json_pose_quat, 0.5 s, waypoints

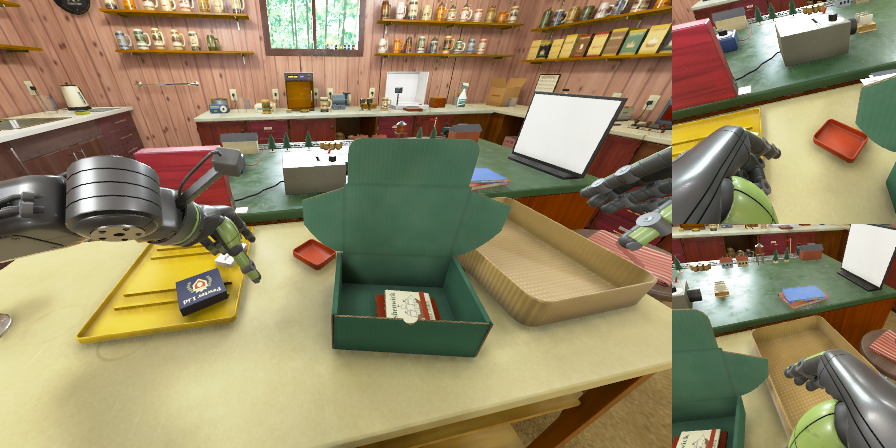R 403 -253 278, 17 54 -82, 95 -31 0, 96, tips 15 -12 123, 21 106 124, 4 106 125, -13 107 122, -28 104 102. L 420 217 142, 21 -38 -90, -87 -49 0, 69, tips 15 10 123, 15 -103 125, 6 -43 74, -10 -41 66, -22 -39 59. Base. Head 10 32. Camera 109 15 413, 84 14 -52, 17 -99 0
{"right": {"position": [0.403, -0.253, 0.278], "rotation": [0.175, -0.774, -0.560, -0.239], "gripper": 0.096, "thumb": [0.015, -0.012, 0.123], "index": [0.021, 0.106, 0.124], "middle": [0.004, 0.106, 0.125], "ring": [-0.013, 0.107, 0.122], "little": [-0.028, 0.104, 0.102]}, "left": {"position": [0.420, 0.217, 0.142], "rotation": [0.115, 0.841, -0.492, 0.193], "gripper": 0.069, "thumb": [0.015, 0.010, 0.123], "index": [0.015, -0.103, 0.125], "middle": [0.006, -0.043, 0.074], "ring": [-0.010, -0.041, 0.066], "little": [-0.022, -0.039, 0.059]}, "base": [0.000, 0.000, 0.000], "head": [0.168, 0.551]}

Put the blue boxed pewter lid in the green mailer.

{"right": {"position": [0.402, -0.252, 0.279]}, "left": {"position": [0.412, 0.370, 0.120], "rotation": [0.092, 0.894, -0.390, 0.198], "thumb": [0.015, 0.011, 0.123], "index": [0.015, -0.105, 0.124], "ring": [-0.010, -0.041, 0.065], "little": [-0.021, -0.039, 0.059]}}
